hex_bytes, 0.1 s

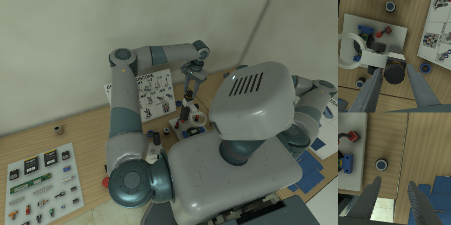R 404 737 665, 0 100 0, 89 0 45, 53. L 166 641 682, 0 100 0, -74 0 67, 49. Base. Camera 909, 6 77 64, 100 -8 0

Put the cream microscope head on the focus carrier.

80080080080080080096F8007F378E8008008009EB800800800
